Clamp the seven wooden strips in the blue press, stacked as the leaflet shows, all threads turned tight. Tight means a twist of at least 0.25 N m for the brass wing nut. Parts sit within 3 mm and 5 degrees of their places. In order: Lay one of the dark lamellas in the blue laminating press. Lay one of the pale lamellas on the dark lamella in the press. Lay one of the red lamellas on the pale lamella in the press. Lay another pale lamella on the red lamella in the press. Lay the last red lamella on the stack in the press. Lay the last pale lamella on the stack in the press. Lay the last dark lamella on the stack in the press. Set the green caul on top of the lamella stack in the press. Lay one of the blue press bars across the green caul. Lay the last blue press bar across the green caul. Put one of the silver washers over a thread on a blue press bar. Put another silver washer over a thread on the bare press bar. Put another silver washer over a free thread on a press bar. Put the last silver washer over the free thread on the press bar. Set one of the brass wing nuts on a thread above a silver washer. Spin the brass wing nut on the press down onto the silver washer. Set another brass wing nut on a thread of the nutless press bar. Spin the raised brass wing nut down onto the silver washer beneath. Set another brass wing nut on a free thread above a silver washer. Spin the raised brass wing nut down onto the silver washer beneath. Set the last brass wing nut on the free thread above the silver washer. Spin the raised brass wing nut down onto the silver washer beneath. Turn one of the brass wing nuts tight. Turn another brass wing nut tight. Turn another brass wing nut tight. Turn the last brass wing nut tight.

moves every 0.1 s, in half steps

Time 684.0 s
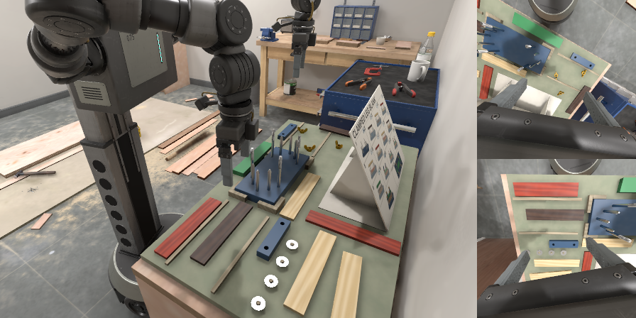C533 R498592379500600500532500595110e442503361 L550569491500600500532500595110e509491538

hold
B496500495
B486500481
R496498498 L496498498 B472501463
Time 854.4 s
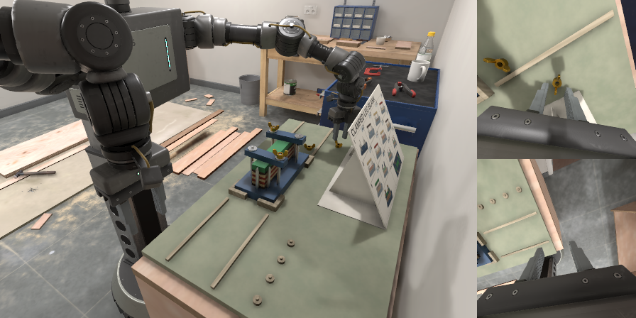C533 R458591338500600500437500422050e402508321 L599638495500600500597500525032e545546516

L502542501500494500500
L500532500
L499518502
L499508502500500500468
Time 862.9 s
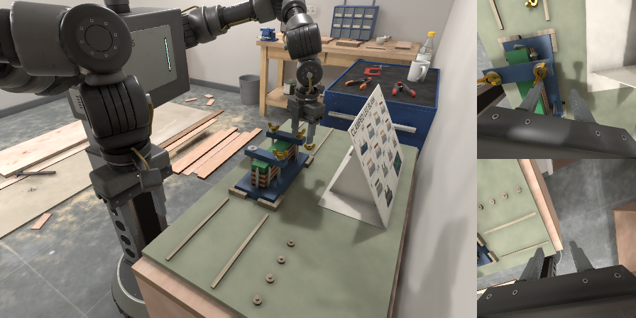C533 R458591337500600500437500422050e402508321 L548610447501600500558500419053e539515502

L530500575
L575502554
L573502512
L537502478
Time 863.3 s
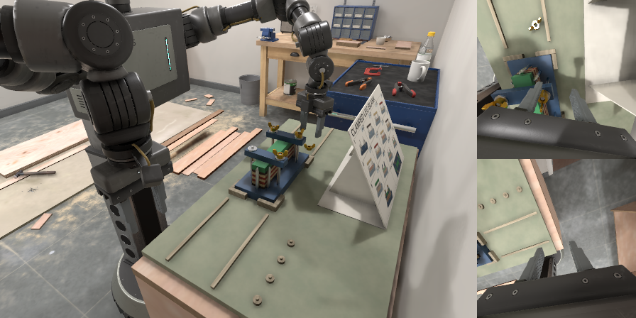C533 R458591338500600500437500422050e401508321 L559610455500600500558500419055e541516510

L509500471
hold
L498498495
hold
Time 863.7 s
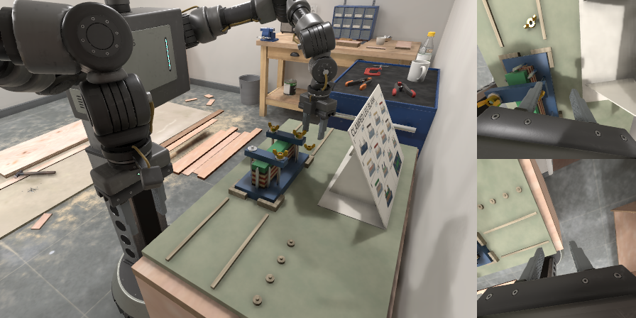C533 R458591338500600500437500422050e402508321 L559611453500600500558500419054e540516506

L499500497
L499484497
L499454502500502500500
L505442519500510500478
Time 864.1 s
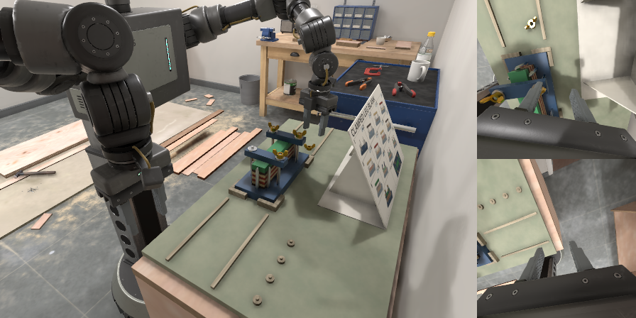C533 R458591338500600500437500422050e402508321 L559605453500600500557500418054e540514507

L509458551500524500500e496464546
L518500583500538500500e503482566
L525540607500550500500e514518588
L529572615500556500500e520552594
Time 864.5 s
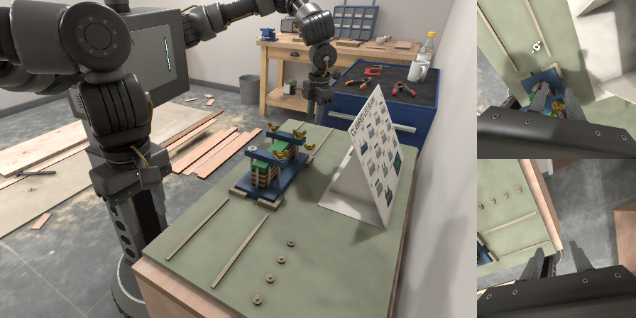C533 R458591338500600500437500422050e401508321 L562605467501600500537500407032e540511519

L526590612499556502500e520572590
L523598598500550500500e514570573
L519606581500540500500e511580558
L512596557501528498500e508576540
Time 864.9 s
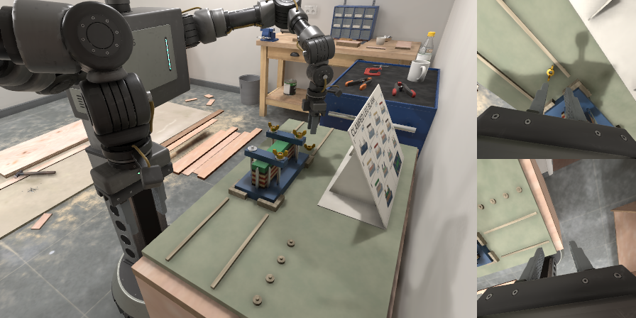C533 R458591338500600500437500422050e402508321 L568627488500600500501500400032e544525535

L505574530500516500500e505554515
L503542510e503528499
L501518503
hold
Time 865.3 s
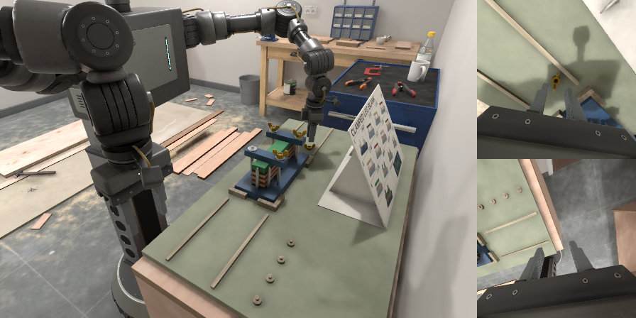C533 R458591338500600500437500422050e402508321 L568635491500600500496500400032e544533537

hold
hold
hold
hold
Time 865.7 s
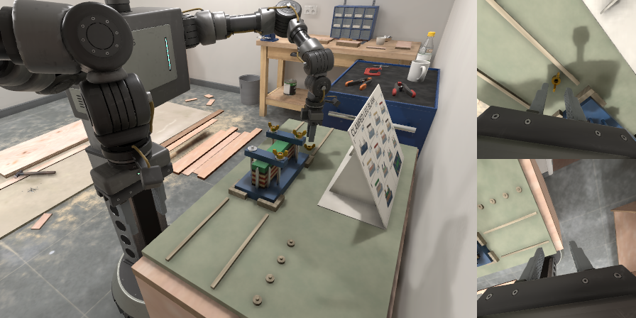C533 R458591338500600500437500422050e402508321 L568635491500600500496500400032e544533537

L502510501
L504522502501502498500
L504538502
L502546501500502500500
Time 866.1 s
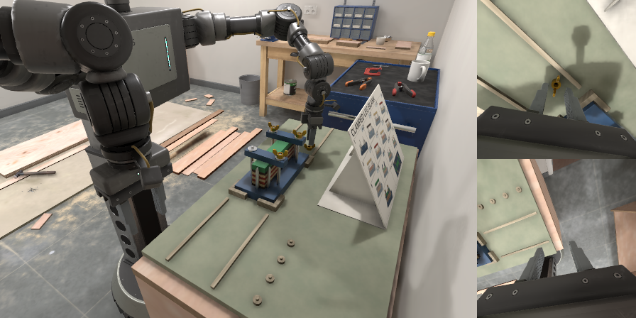C533 R458591338500600500437500422050e402508321 L569640491500600500495500400032e544535536

L502542501
L500532500
L500516500
L497508501500500500468
